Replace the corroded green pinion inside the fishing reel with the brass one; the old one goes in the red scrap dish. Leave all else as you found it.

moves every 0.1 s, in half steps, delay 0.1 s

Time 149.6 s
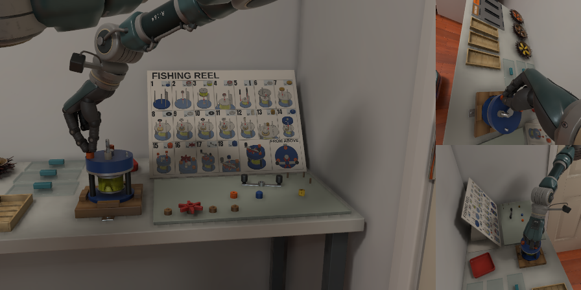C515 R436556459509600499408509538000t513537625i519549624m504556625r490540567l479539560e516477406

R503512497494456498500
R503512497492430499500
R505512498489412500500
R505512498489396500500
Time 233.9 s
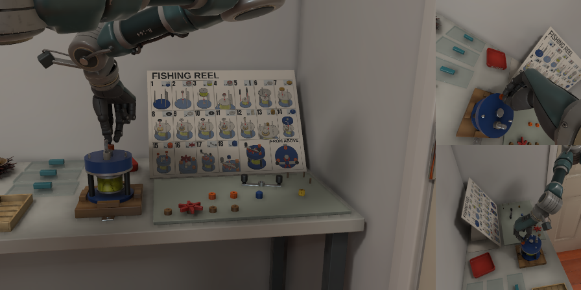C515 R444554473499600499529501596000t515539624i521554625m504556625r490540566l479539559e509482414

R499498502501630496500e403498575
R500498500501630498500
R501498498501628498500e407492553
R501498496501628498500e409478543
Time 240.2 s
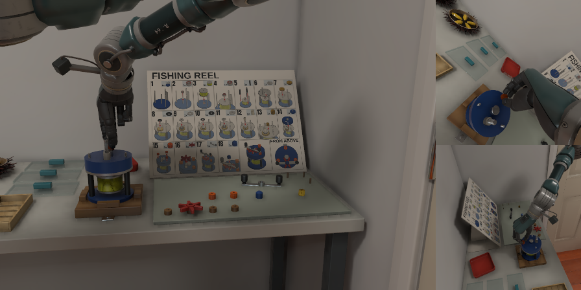C515 R444555473501600500468500595003t514536625i520553625m504556626r490540566l479539559e516478406

R497496501500608500500t501502499i501503500m500500499
R495498502503624499500t500499500i501505501
R497496503503628499500t499498501i500504502
R500498500501630498500i500503501e404494571
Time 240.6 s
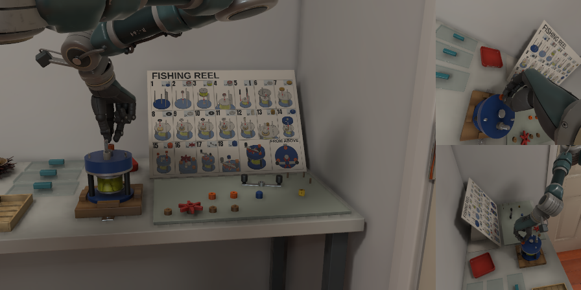C515 R444554474500600500541500591001t515539624i521555624m504556625r490540566l479539559e504482419

R503498499501630498500
R501496498501630496500e407496553
R499498497501628498500e411488544
R501498498501628498500e415474535
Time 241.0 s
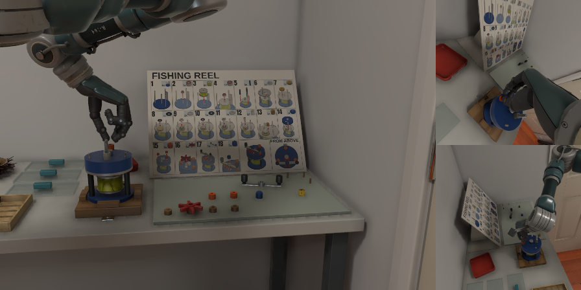C515 R444554474500600500597500524004t514538624i521557625m504556625r490540566l479539559e486480430

R501496498501630498500e428478525
R501494498501630498500e448496516
R499496497502628501500
R500498496502628501500
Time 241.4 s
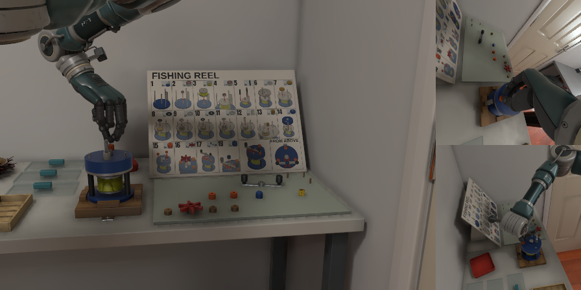C515 R444554474501600500579499439004t514538624i521557625m504556625r490540566l479539559e475479434

R500500494502628501500
R499500493502626501500e532520491
R499500493502626501500
R496498494502628501500
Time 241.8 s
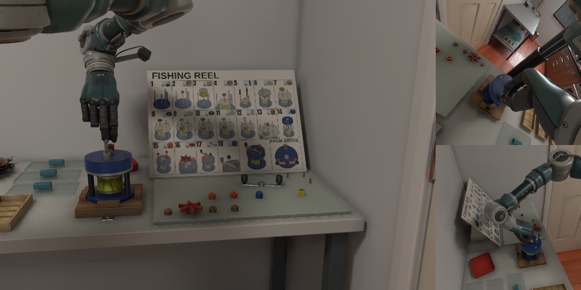C515 R445554473501600500502500400004t514538624i521557625m504556625r490540566l479539559e482483432

R498500495502628501500
R498500495502628501500
R498500495502628501500
R496498494502628501500
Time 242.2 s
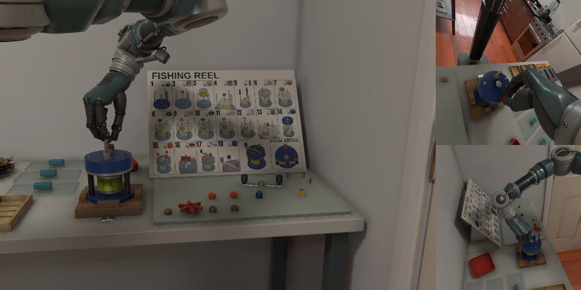C515 R445554473501600500423501436004t514538624i521557625m504556625r490540566l479539559e500484422

R496500494504624501500
R493502495504612501500
R493502495504602501500
R493502497504576501500
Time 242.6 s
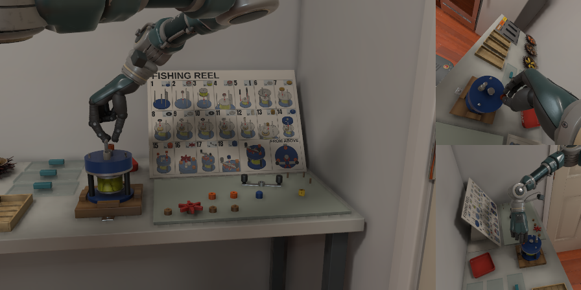C515 R444554473501600499401501514004t514538624i521557625m504556625r490540566l479539559e514481409

R495500496503538503500
hold
R499498497500500500500
hold
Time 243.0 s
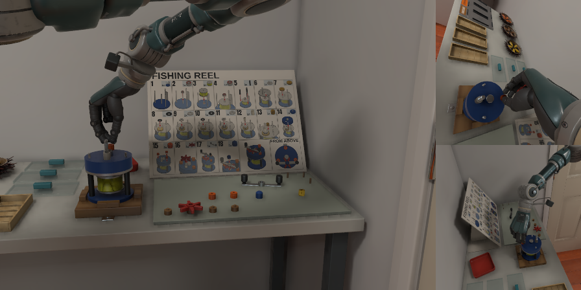C515 R444555473500600500408500539004t514538624i521557625m504556625r490540566l479539559e516479406

R497498497
hold
hold
hold
R499508497
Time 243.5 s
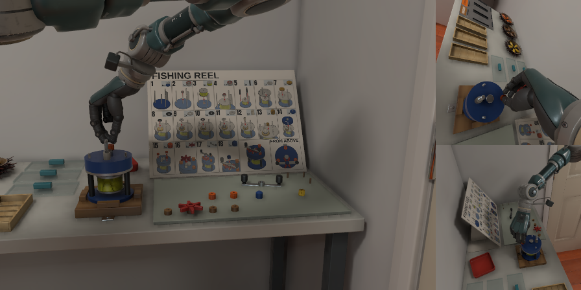C515 R444555473500600500408500538004t514538624i521557625m504556625r490540566l479539559e516479406

R499514497501498498500
R499512497501480498500
R501508496500456500500m500501501
R501508496498424499500m500502503
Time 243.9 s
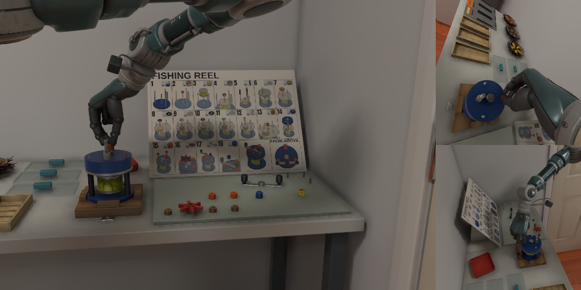C515 R444556473500600501403500525003t514538624i521557625m504554624r490540566l479539559e515482408

R501508496498400499500m500503504
R500508496499382497500m500504504
R501508496498376499500m500508505e409516576
R501508496496372499500m499512506
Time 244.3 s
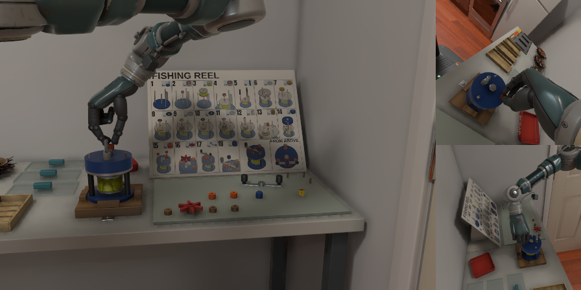C515 R444556473500600501412501452001t514538624i521557625m504551624r490540566l479539559e502486420

R501506496497372497500m499516506
R500506494497372497500m498519506
R500506494497372497500m498519506
R500506496497372497500m498519506
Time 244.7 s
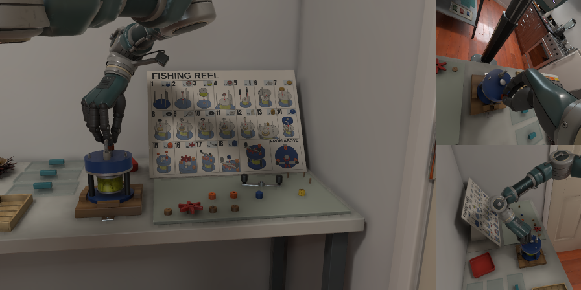C515 R445556473500600501481501402003t514538624i521557625m504555625r490540566l479539559e484486431

R500506496499372497500m499519506e439484523
R500508496497372497500
R500508496497372497500m500515506
R499504497498372499500m501497500
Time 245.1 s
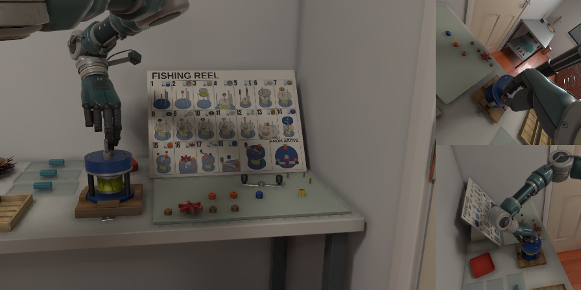C515 R444557474500600500564500423011t515538624i521557625m503570630r490540566l479539559e476482434

R499502497498372499500t500501500m501484495
R497502497499372497500m500486495
R497502497499372497500e535464482
R498502495498374499500t497501499m500498498
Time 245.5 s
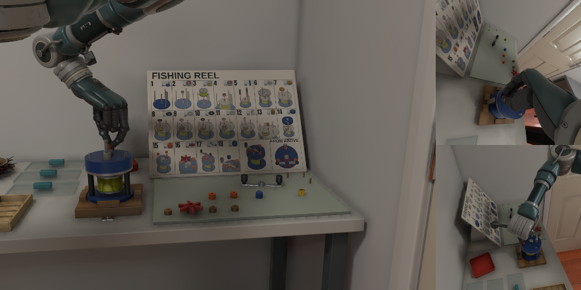C515 R444556474500600501600500501004t517538624i521557625m504557626r490540566l479539559e481475431

R499502493498374499500t495500499m501497498
R499504493498372499500m501497498e584496456
R499504493498372499500t494498500m500499500e598510445
R499506491498372499500t493497501m499500501e607532433
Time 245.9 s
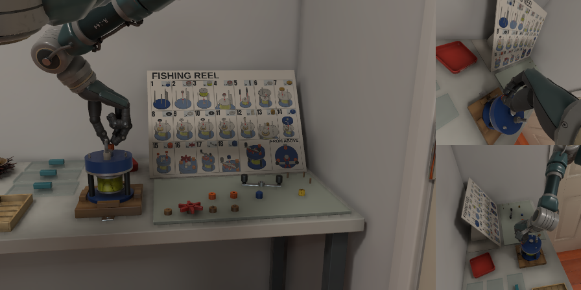C515 R444556474500600500563500578002t516539624i521557625m504555624r490540566l479539559e496473423

R499506491498374499500e603530425
R501506492500382500500t494496502e582520430
R500506494500394500500t495495502
R500506494502410501500t496493502
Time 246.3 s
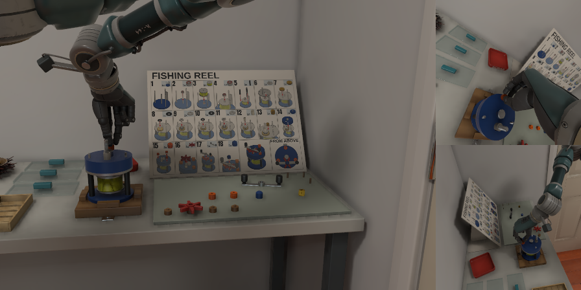C515 R444556473501600500486501599001t511540624i521557625m503555626r490540566l479539559e513476409

R501506496501442503500t497491501
R503504497499478502500t498490500m501500499e514514486
R501492496500510500500t499491500
R497482497500538500500t503500500m501501500e501516503
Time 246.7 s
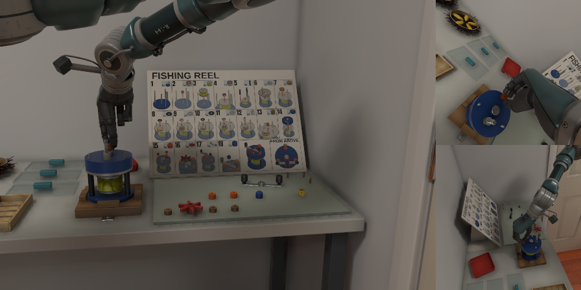C515 R444556473500600500465500594010t509531625i521557625m504555625r490540566l479539559e516477406

R495484496500578500500t505505500e487534523
R496494499501610498500t504507499e460534551
R497498501503626499500t503505499m499500500
R499498504503628499500
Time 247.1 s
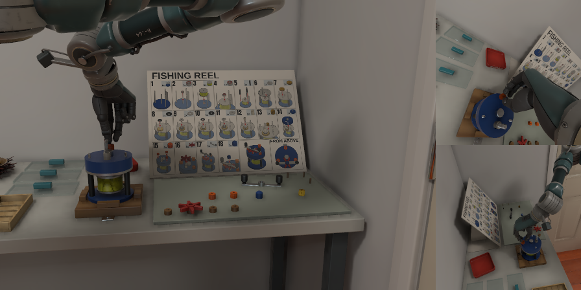C515 R444554473500600500531500595005t514537624i521557625m504556625r490540566l479539559e509483415

R499498502501628498500t501501500e404494573
R500498500501628498500
R501494498501628496500e407492553
R500498496499628497500e407474544
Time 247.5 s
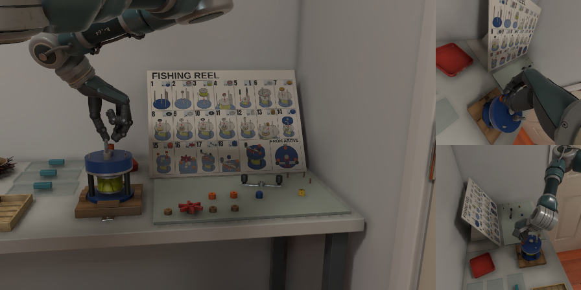C515 R444554474500600500593500536004t515538624i521557625m504556625r490540566l479539559e491483427

R501496498501630498500e410460535
R501494498503630499500e427478527
R501496498502628501500
R500498496502626501500e477524510
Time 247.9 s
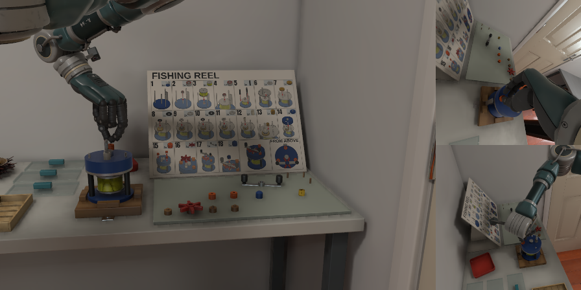C515 R444554474500600501586500449004t515538624i521557625m504556625r490540566l479539559e477478433

R500500496500628500500
R498498495500628500500
R498500495502626501500
R499498493502626501500
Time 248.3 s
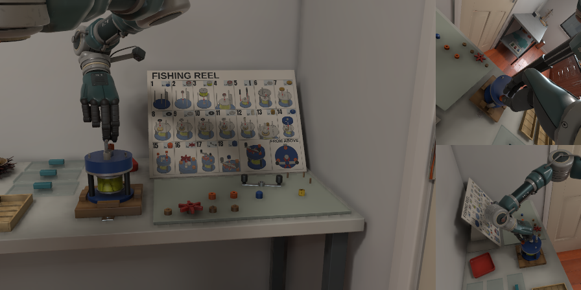C515 R444554473501600500514500401004t515538624i521557625m504556625r490540566l479539559e479484433

R499498493502626501500
R498500495502628501500
R498500495502628501500
R496500494502628501500
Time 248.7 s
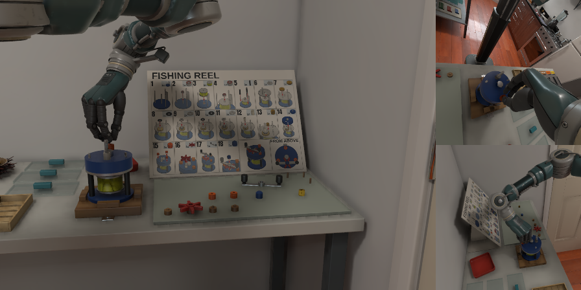C515 R445554473501600499432500427004t515538624i521557625m504556625r490540566l479539559e495486425

R496502494504628501500
R495504496504612501500
R495502496504568501500
hold
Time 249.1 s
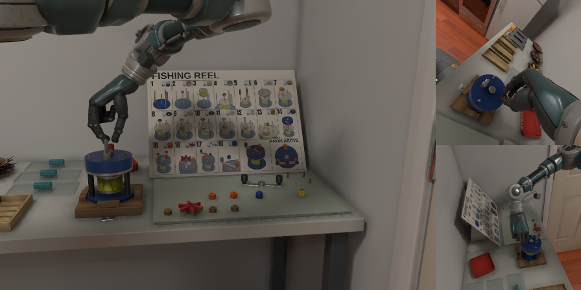C515 R445554473500600500400500491004t515538624i521557625m504556625r490540566l479539559e511485413

hold
hold
hold
R500498496500500500500
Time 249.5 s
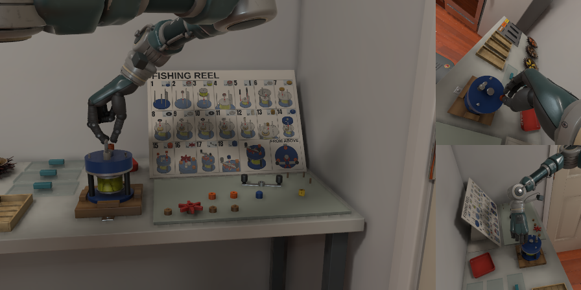C515 R444555473500600500400500493004t515538624i521557625m504556625r490540566l479539559e511485413

hold
hold
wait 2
R500508496
R500514496500496500500
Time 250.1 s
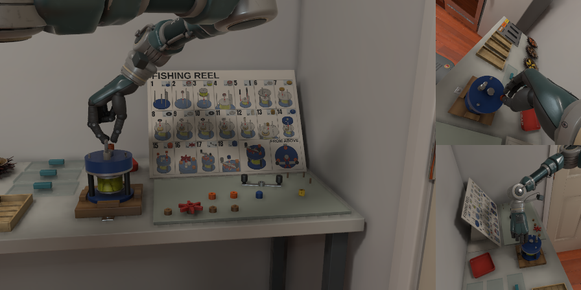C515 R444555473500600500400500493004t515538624i521557625m504556625r490540566l479539559e511485413

R499512497500478500500
R498504499500454500500m501499500
R500504500501420498500m501498500e440508551
R501504498499392497500t499500501
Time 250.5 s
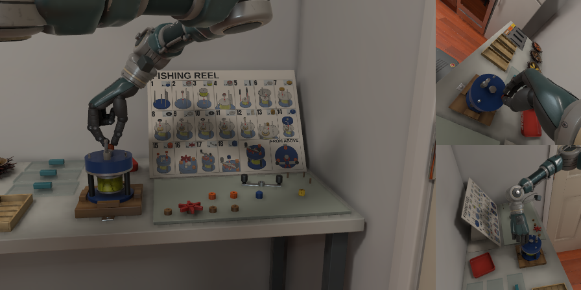C515 R444556473500600500404500472004t515538624i521557625m504556625r490540566l479539559e505487418

R501504498498376499500m501497500
R501504498498372499500t498499501m500497500
R501504498498370499500t498498501
R501504498499370497500
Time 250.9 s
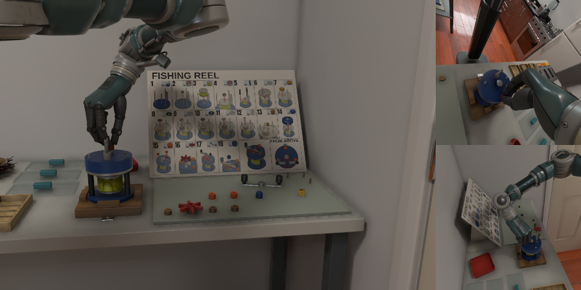C515 R444556473500600501457501409003t516539625i521557625m504555626r490540566l479539559e487488430

R500504500499372497500e425486530
R500504500499372497500
R499504502499372497500e459464511
R500504500499372497500
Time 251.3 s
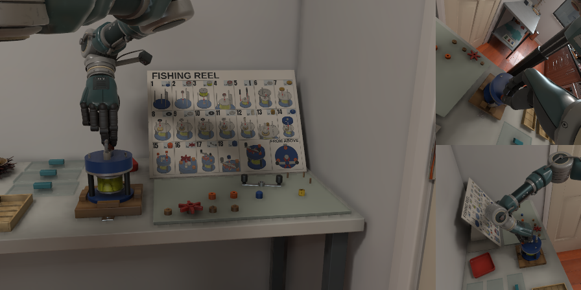C515 R444556473499600501543501410003t516538625i521557625m504555626r490540566l479539559e476483434

R500504500499372497500e494456498
R500506500499372497500
R498506499499370497500
R498506499498370499500t499501498m500502499
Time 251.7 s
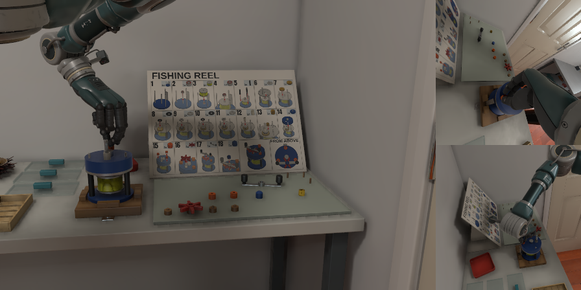C515 R444556474500600500597500477004t515537626i521557625m504554626r490540566l479539559e479474432

R499506497498372499500t499502496m500503498
R499504497498372499500t499502495m499504498e578492462
R497504492498372499500m500501500e600518450
R497502492500378500500t498501499m500499501
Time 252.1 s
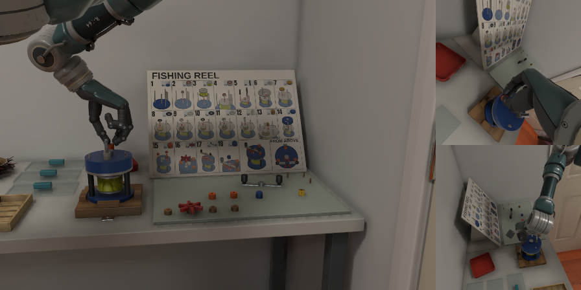C515 R444556474500600499579501561004t515538622i521557625m504558624r490540566l479539559e494472424

R499500493503416499500t498501503
R500498496503460499500i500499500
R497496497500488500500
R498492499
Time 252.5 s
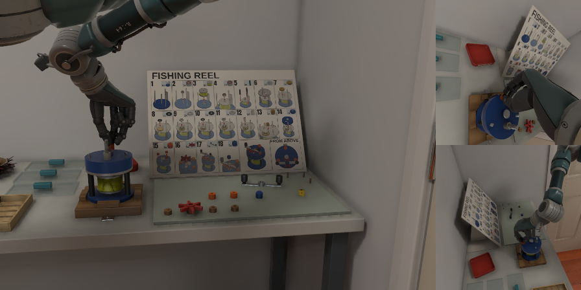C515 R444556474500600500541500591001t515541623i521557625m504556625r490540566l479539559e503473418

R499492497
hold
hold
hold
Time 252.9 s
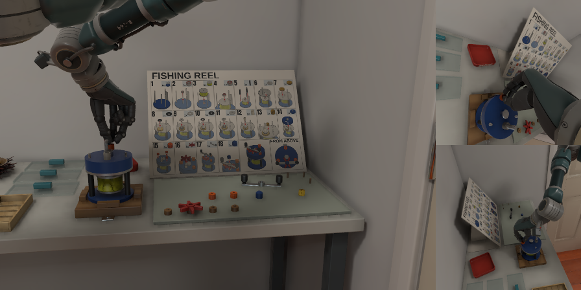C515 R444555474500600500541500591002t514540624i521556625m504556625r490540566l479539559e503473418

hold
hold
R498498499
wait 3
R499498497501504498500t502492500i503506500m502506500
R501498496501508498500t502491500m502507500
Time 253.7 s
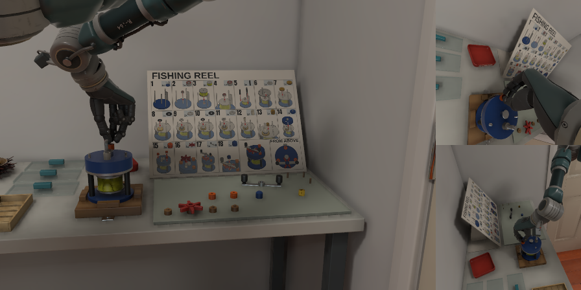C515 R444555474500600500541500591002t514539624i521557625m504556625r490540566l479539559e503473418

R501500496500510500500t501493500
R499500497500510500500
R499498497500510500500
R497498497500508500500
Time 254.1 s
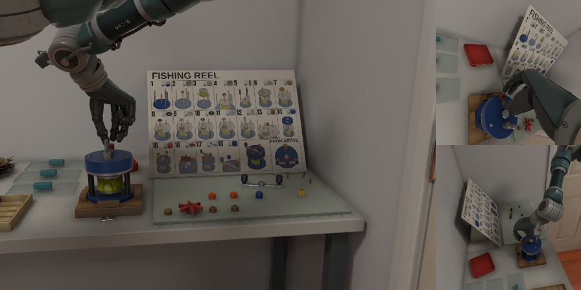C515 R445555474501600500547500588017t515531624i524562625m506563625r490540566l479539559e502473419

hold
R499500497500502500500
hold
hold
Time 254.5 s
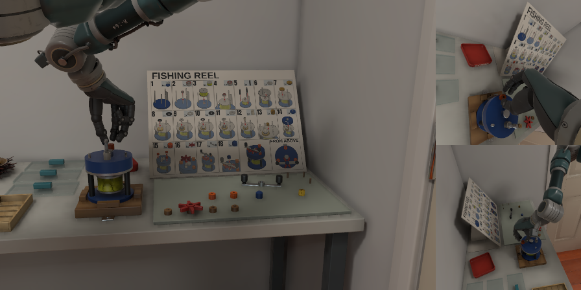C515 R444555474500600500550500587017t515531624i524562625m506563625r490540566l479539559e501473419

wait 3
R497506497
R495512496
R495514496
R495510496
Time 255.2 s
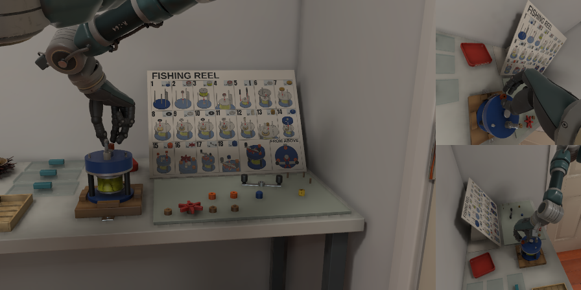C515 R444556473500600500550500587017t515531624i524562625m506563625r490540566l479539559e501474420

R495506496
R497502497
hold
hold
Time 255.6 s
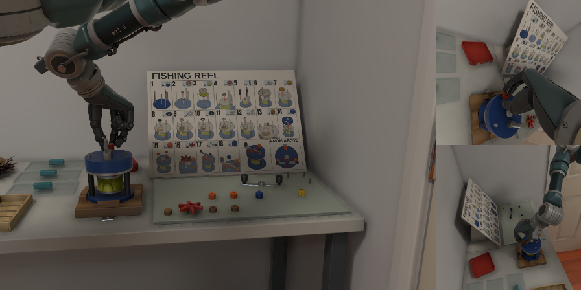C515 R444558473500600500550500587017t515531624i524562625m506563625r490540566l479539559e500474420

Rt500504500i500495500m500496500
hold
Rt500504500i500495500m500496500
Rt500499500i500499500m500496500
Rm500496500
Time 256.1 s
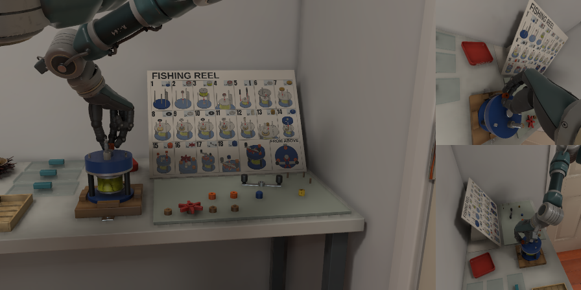C515 R444558473500600500550500587011t515532624i524558626m506558626r490540566l479539559e500474420

Rt500504499i499497499m500500499
Rt501509498i499495499m500498499r500500497l500500498
Rt501506499i499497499m500499499
Rr500500497l500500497
R499500497r500500497
Rl500501498
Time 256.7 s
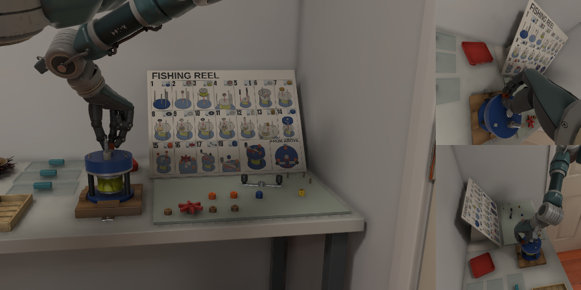C515 R444558473500600500549500587009t515534624i524558625m506559625r490540562l479540556e500474420

Rr500501498l500501498
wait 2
R499500497500470500500
R497500497500438500500e555516460
R500498496500422500500e566526449
